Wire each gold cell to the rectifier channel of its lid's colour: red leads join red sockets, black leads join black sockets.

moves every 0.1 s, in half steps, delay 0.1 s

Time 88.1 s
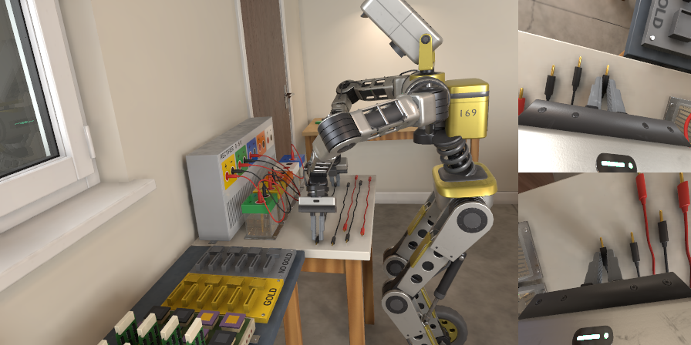C517 R562642658511590541596500473010e585552687 L527642536488590459404500528010e542553498

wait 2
R500480500 L501474503
R499456502497500501500 L500440507502502501500
R497434505493506508500 L498412520503510502500
R495426509486512515500 L498406531503518502500
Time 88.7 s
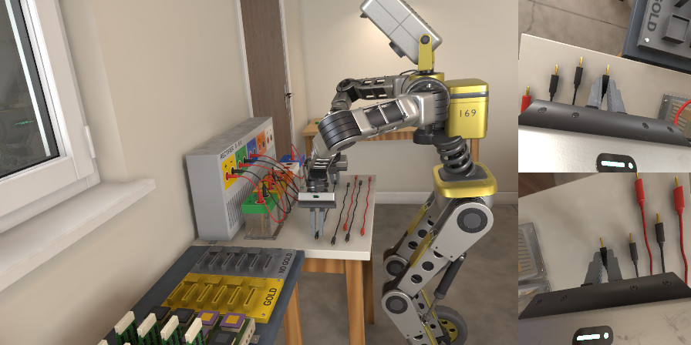C517 R562638658511591540596500473010e586549688 L527636536488591460404499528010e542550497

R491428511482514519500 L497408545505524503500e500452504
R488434512480516523500 L495418553507528504500e498454508
R485444514479518525500 L493430559509532505500e496462514
R484452516479518525500 L491440562509532505500
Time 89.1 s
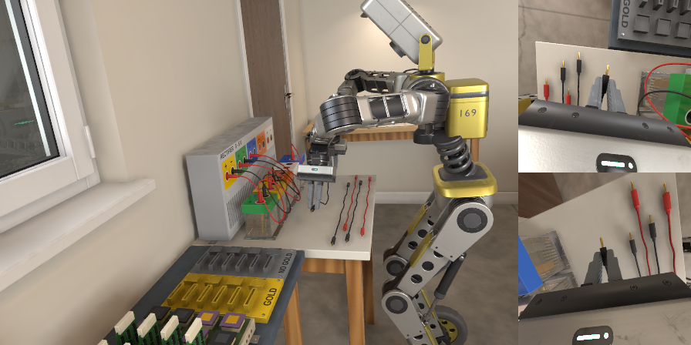C517 R560623660502596528592509463010e598541698 L527617545479592466410496544010e543540496

R483458518479518525500 L489450566509532505500
R481462517479518525500 L488456567509530505500
R481468517477518524500 L488460567509530505500
R480470518479518525500 L487464569510530503500
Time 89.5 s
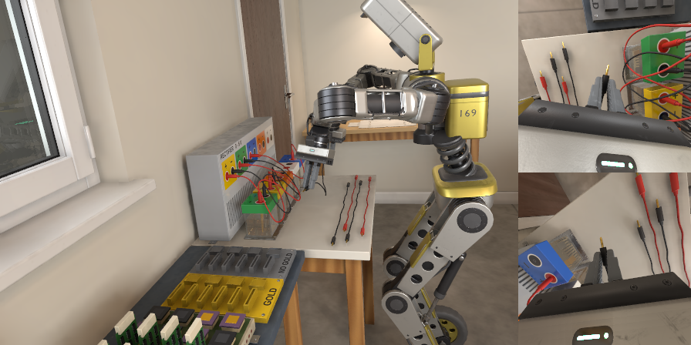C517 R556613663487598514584519449010e612540706 L525606559469593478423489563010e541535501

R480472518479518525500 L486468568510532503500
R478476517479518525500 L486472568509532505500
R477478519479518525500 L486474568509530505500e493484531
R477480519479518525500 L483478569509530505500
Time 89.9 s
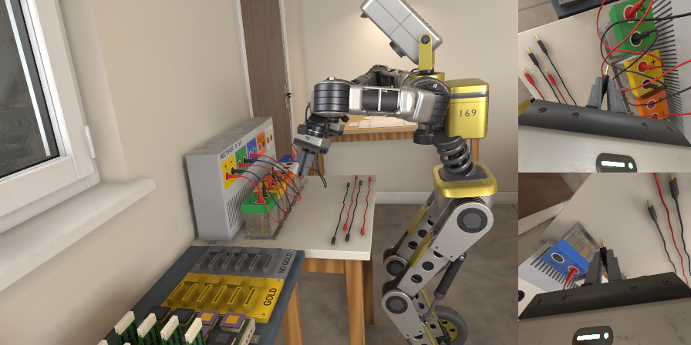C517 R552607667470595501572523435010e625541710 L522599573463593492440483578010e539532507

R477482519479516525500 L481480568509532505500
R475484518479516525500 L481482568509532505500
R475486518479518525500 L480484569509530505500
R474488520479518525500 L479484571509530505500
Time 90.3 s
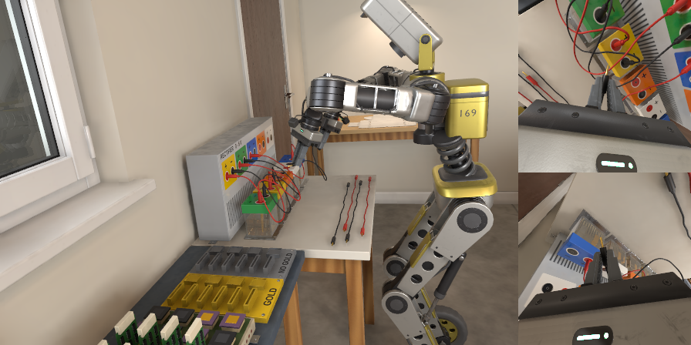C517 R547603671453588491559524423010e635544711 L518594588460591506460476588010e538531514

R474490520479518525500 L477488570509532505500
R473490519478518526500 L476490569511532504500
R471492518478518526500 L472492567511530504500
R469494521479518525500 L470492566509530505500e494508529
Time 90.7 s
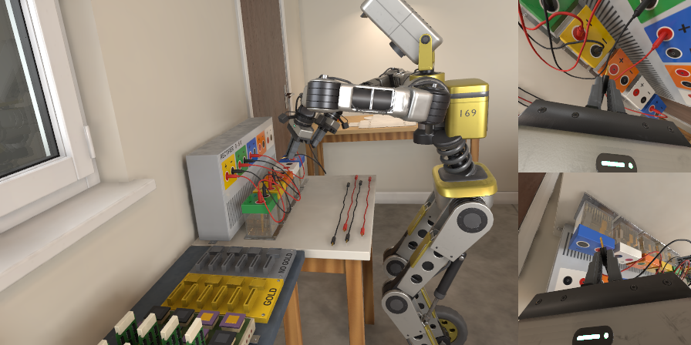C517 R542601676436575485543520412010e642546712 L513592603460589522482469593010e536532520

R467498520479518525500 L468496567509530505500e495508532
R467500520479518525500 L463498567509530505500
R464502523479518525500 L460500565509532505500
R462506522479518525500 L455502561509532505500
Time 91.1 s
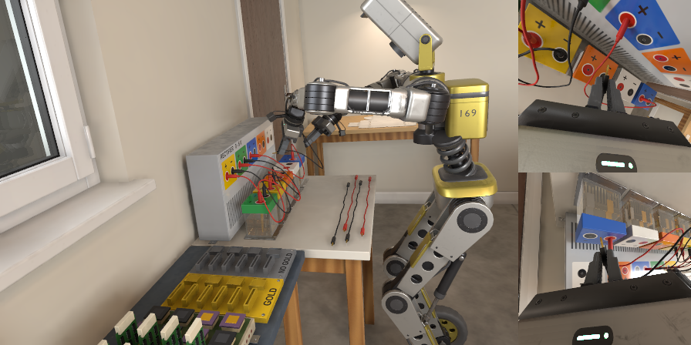C517 R535600680421560484528512405010e644549711 L506591617464586535503463593010e535535527

R462510517481516521500 L451506552509526505500
R464512514483512518500 L453508540507522504500
R472510512488508512500 L461506526505514503500
R482510508 L473504514
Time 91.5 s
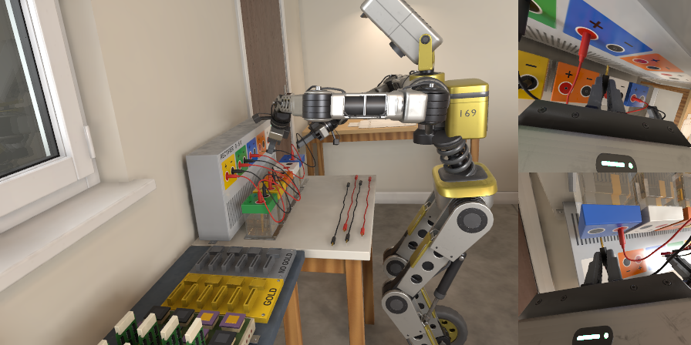C517 R527602684412545486517501401010e641554711 L497592629470583547523459588010e534541534

R491504504 L484502507
R495502501 L494502503
L497500501
hold
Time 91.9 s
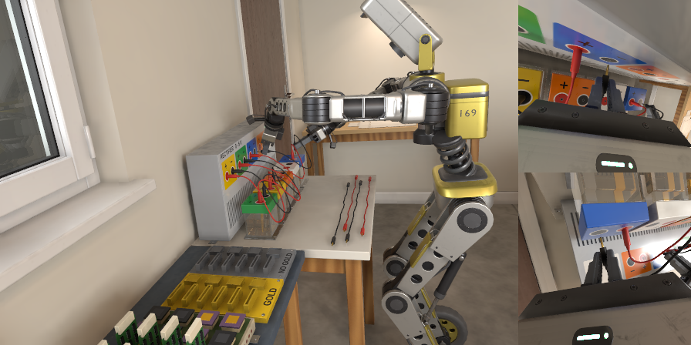C517 R524603685410542486515500401010e639556711 L493592631470582549525458587010e534543537

hold
hold
R500504500 L497500501
R497508501 L492500502
R497512501 L489500503
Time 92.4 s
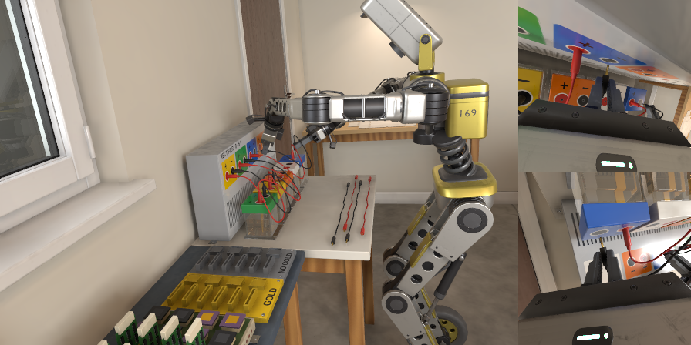C517 R524604685410542486515500401010e639556711 L492592631470582549525458587010e535543537

R500512500 L487500502
R501516498 L486500504
R500516500 L485500505
R500512500 L489500503
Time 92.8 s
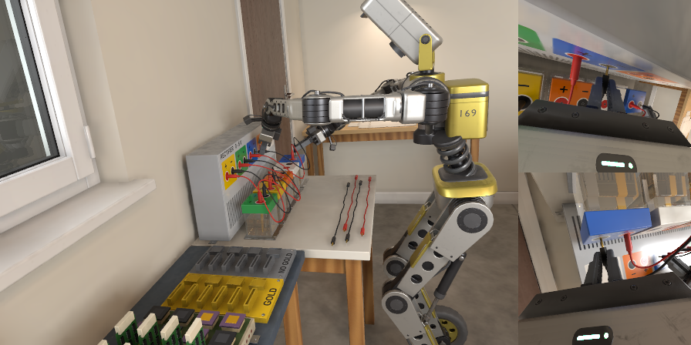C517 R524606685410542486515500401010e638558711 L490592631470582549525458587010e535543539

hold
hold
hold
R500518500 L484500504
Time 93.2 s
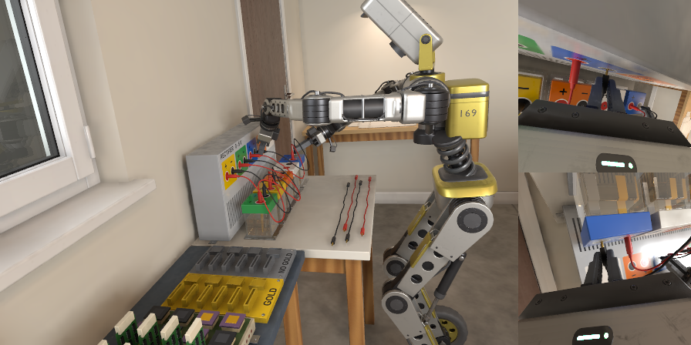C517 R524607685410542486515500401010e638559711 L489592632470582549525458587010e535544539

R500532500 L473500507
R500536500 L469500510
R500540500 L469500510
R500534500 L474500508502500504500
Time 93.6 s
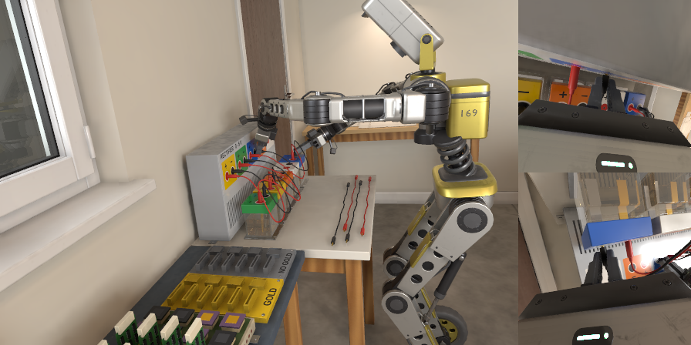C517 R524610685410541486515500401010e638562710 L486592632471583548525458587011e535545543

R500530500 L477500507
R500514500 L489500503e500490488
R500498500 L503500499
R500494500 L505500499
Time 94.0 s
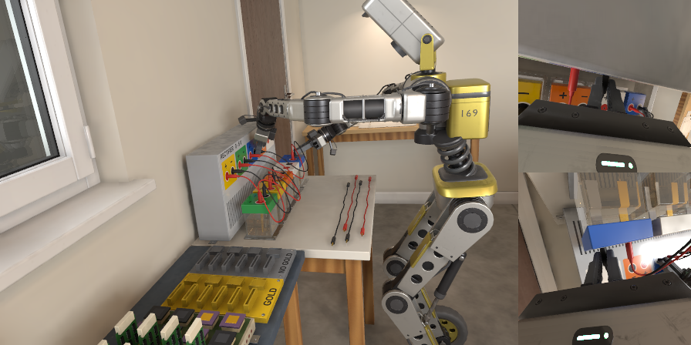C517 R524610685410540486515500401010e638562710 L486592632472583548526458587010e535544542

L505500499
hold
hold
R500494500501500503511 L505498499498500499511
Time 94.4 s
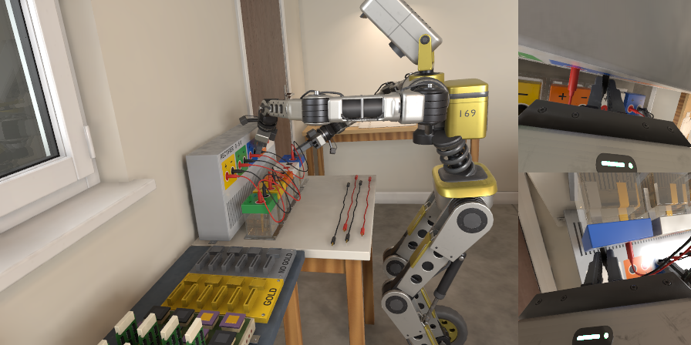C517 R524610685411543486515500401010e638560710 L486593632470582549526457587010e535544541

hold
hold
hold
R511498502 L507494492
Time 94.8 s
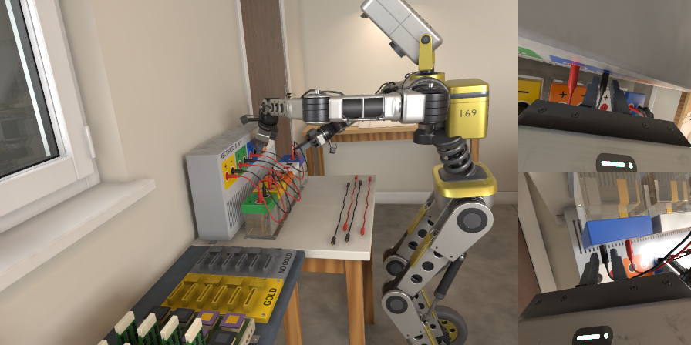C517 R524609685410541486515500401021e638561710 L487592632470582548526458587021e535543541

R528488503 L518480481
R545480499503498495500 L531468463500494500500
R557478494510492487500 L541466443497486498500
R557480490516488481500 L544470429493478496500
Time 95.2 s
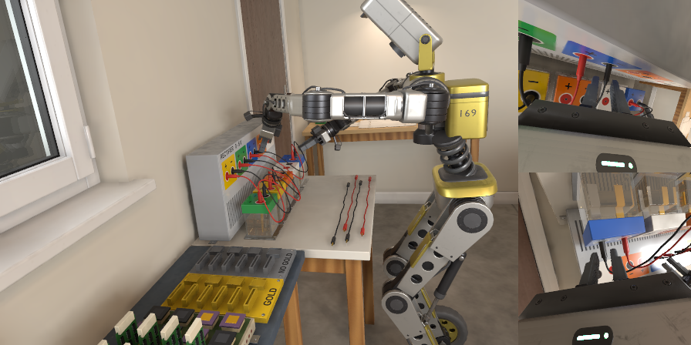C517 R532605685412546486517503402021e645554711 L493587625468583546521459588021e535538531

R551486484520484477500 L542478425491472495500
R542494476521482475500 L538488427491470495500e511464451
R534498474522480474500 L534496430491468495500
R530500473522480474500 L531502432490468494500
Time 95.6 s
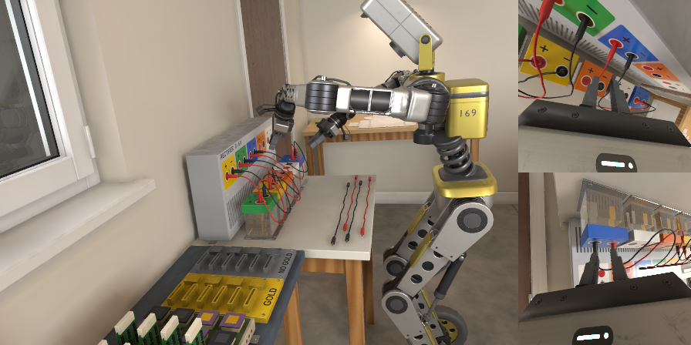C517 R541603681422560484528512405021e649550711 L500583611463586536504463593021e536533522

R526502471522480474500 L530506434490468494500
R523504472521482475500 L529510436491470495500
R521506473521482475500 L528510437491470495500
R519506472521482475500 L528514437490468494500
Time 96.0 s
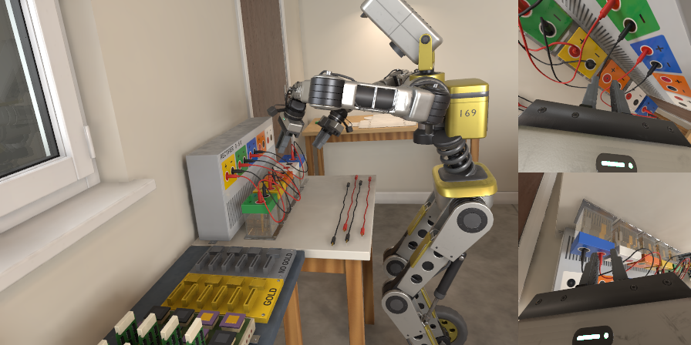C517 R546604675437576485544520412021e647548711 L507585597459589521481469593021e538529515

R518508473522482474500 L527516439490468494500
R519510472522482474500e447484499 L525520438491468495500e508492479
R517512471521482475500 L525522438491470495500
R517512471521482475500 L527524439491470495500
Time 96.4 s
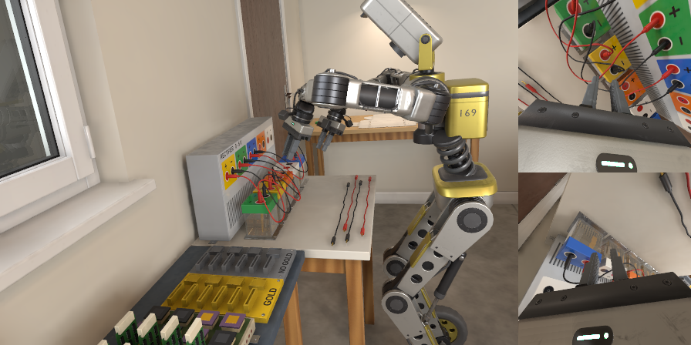C517 R550606669454588491559524423021e638546712 L512588584459591506458476588021e540528510

R517514471521482475500 L527524442491468495500
R517514471521482475500 L527528442490468494500
R517516471522482474500 L527532442490470494500
R517518471524482475500 L526534444491470495500
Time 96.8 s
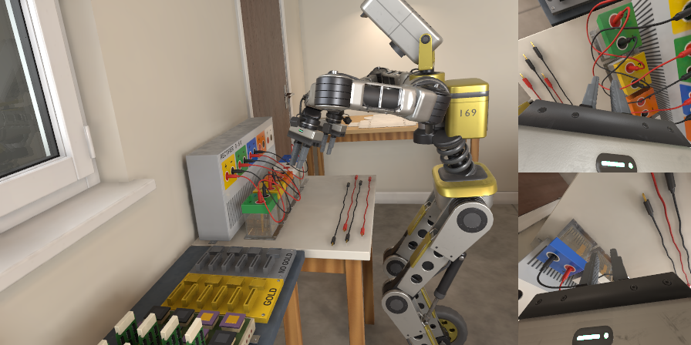C517 R554609663471596501573523436021e625544710 L518594571463593491438483577021e541529506

R517520471523482476500 L526536444491468495500
R518522469521484475500e424488467 L531538444491468495500
R521524468521484475500 L532542445491468495500e504512486
R521526468521482475500 L532546445491470495500
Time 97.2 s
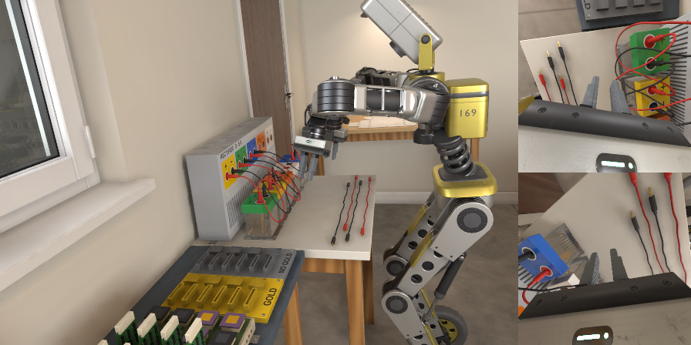C517 R558613656488598515584518449021e609542704 L524602559470593477422490561021e541532502

R524530470521482475500 L534550446491470495500
R527532470521482475500 L539558449491470495500
R533538468522482474500 L543568451491468495500
R536540470520484477500 L544570456491472495500
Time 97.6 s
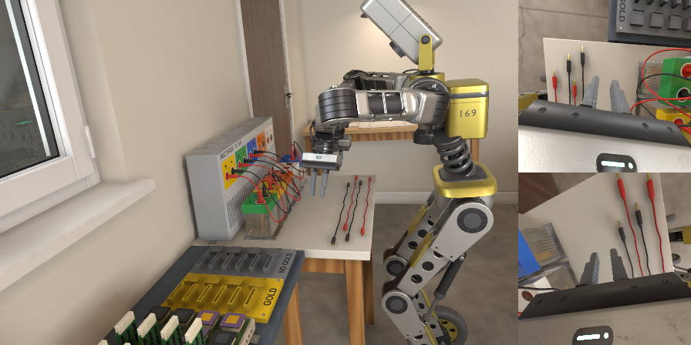C517 R563620650503595530593508463021e594542695 L532613548480592466410496543021e542537499

R536540477516488481500 L541566466494478494500
R530532485510492487500 L534554478495484497500
R522522490 L523538488498492499500e497516505
R515514495 L515524495
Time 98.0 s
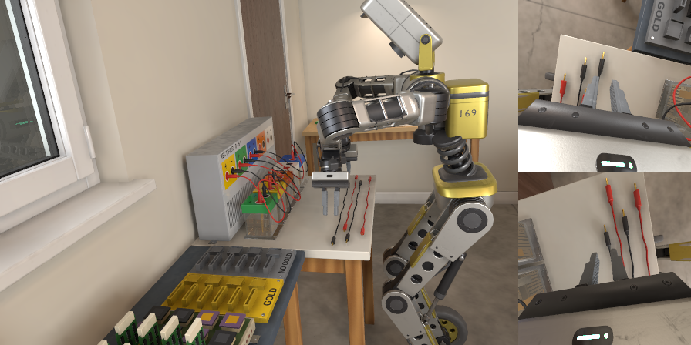C517 R570627645512591540596500472021e584548686 L540626541488590459404500529021e541545498

L507512500
R503502499
L500500500
hold
L500500500
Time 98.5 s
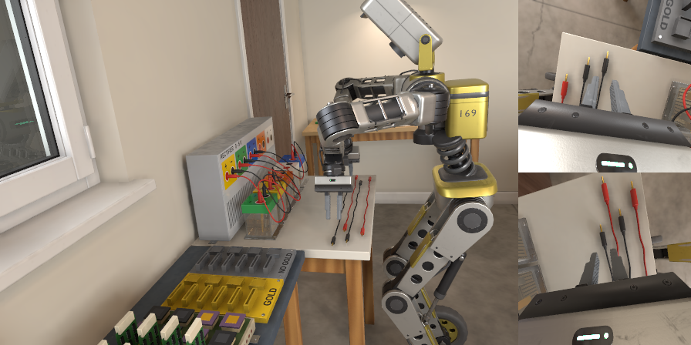C517 R572629645512591540596500472021e584549686 L541629541488591460404500529021e541546499

hold
R503512511 L497512489
R510536531 L492536465
R514552543500498500500e519518518 L488552453
R511552537 L489552459e518532469
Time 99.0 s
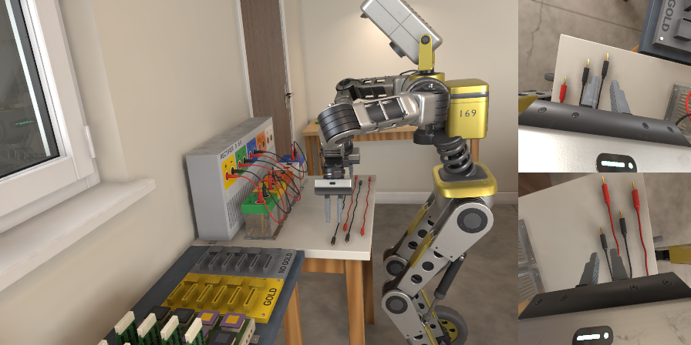C517 R573632648512591540596500472021e586551687 L541632538488591460404500529021e542547497

R506540525 L494542475e514534480
R503530511 L497530489
R500520504 L498520496
R500512500
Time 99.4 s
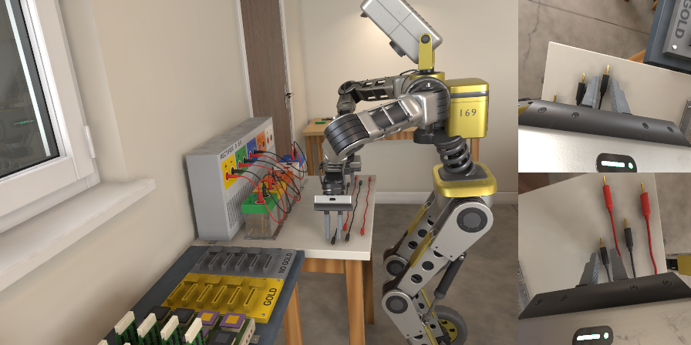C517 R574641653511591540596500472021e588553690 L539641532488591460404500528021e545553492

L500504500
R500502500500500500479 L500504500500500500478
hold
hold
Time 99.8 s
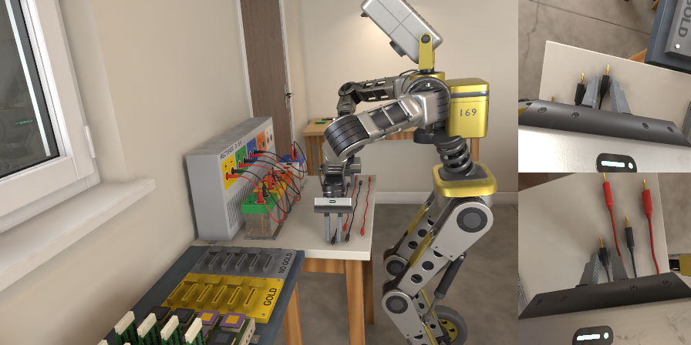C517 R574642653511591540596500473016e588554689 L539642531488591460404500529011e545554493

hold
hold
hold
R497472501 L497480505
R492440502 L493456512502498501500
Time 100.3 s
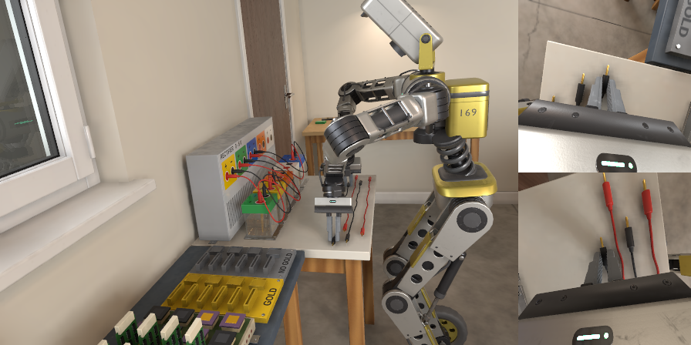C517 R574642653512591540596500473010e588554689 L539642532488591460404500529010e545554493

R484414507499492502500 L493434528510494503500
R481404512497480505500 L491426546518490506500
R475406518498474508500 L493428563526486506500
R473418519498472508500 L493434575530482508500
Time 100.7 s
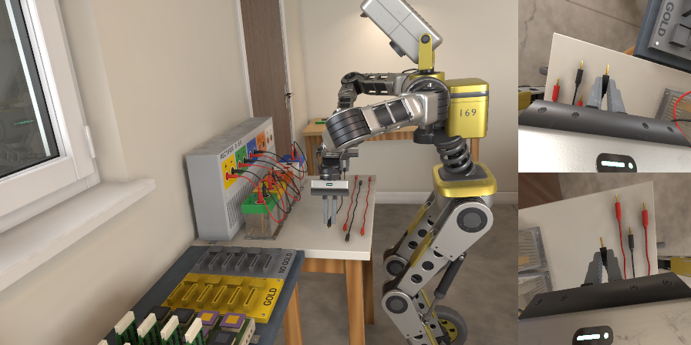C517 R571623655505592540598503482010e592545693 L537628539487594468403495523010e546549491

R469432521496470507500 L491444583532482509500e493476512
R467440520495468509500 L490452587532482509500
R466450522495468509500 L492458588532482509500
R466454522497470510500 L492462588532484509500
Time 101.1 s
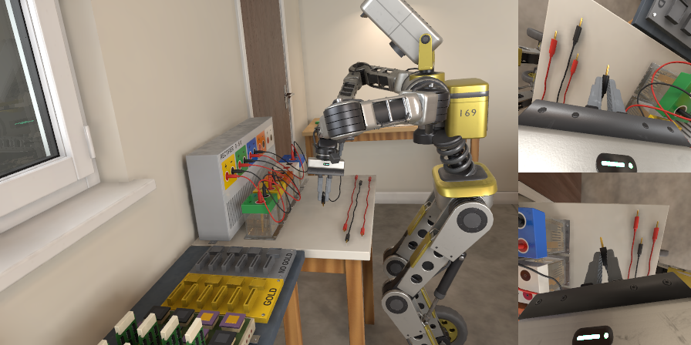C517 R564609660491593536600508504010e601535699 L536616557484598488401485508010e544544493

R466460522495470509500e544480519 L491468590532484509500
R466466522495470509500 L491470590532482509500
R466470522495470509500 L492474593533482508500
R464472523495470509500 L492476593533484508500e484502539
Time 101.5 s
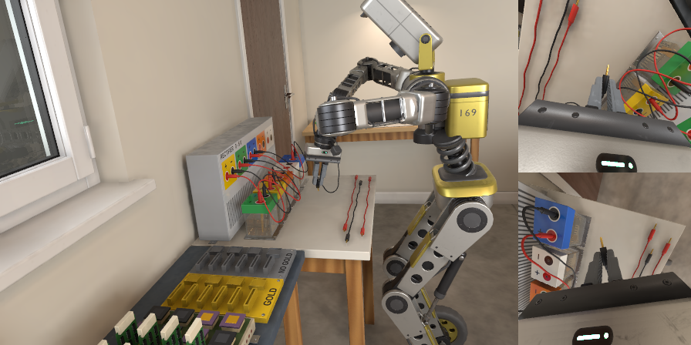C517 R556600665476593529595516528010e613532704 L534609578477597510403478488010e540544502

R462474524497468510500 L490478592532484509500e484504544
R462476524497468510500 L488478591533482510500e485508545
R462478522495470509500 L490482592533482510500
R461482523495470509500 L490484592532482509500
